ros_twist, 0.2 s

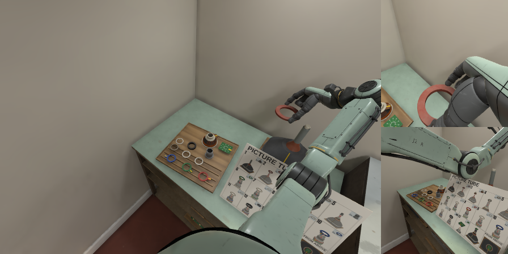R 789 -114 341, -10 50 -86, 98 21 0, 65, tips 21 -3 149, 19 109 150, 8 54 76, -13 51 67. Base. Camera 103 35 819, 62 30 -72, 43 -90 0

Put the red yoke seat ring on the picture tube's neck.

twist: {linear: {x: 0.022, y: -0.233, z: 0.009}, angular: {x: -0.02, y: -0.01, z: -0.18}}
gripper: {position: 0.050}
thumb: {thumb_x: 0.000, thumb_y: 0.000, thumb_z: 0.000}
index: {index_x: 0.000, index_y: 0.000, index_z: 0.000}
middle: {middle_x: 0.000, middle_y: 0.000, middle_z: 0.000}
ring: {ring_x: 0.000, ring_y: 0.000, ring_z: 0.000}
cmd_vel: {linear: {x: 0.000, y: 0.000}, angular: {z: 0.00}}
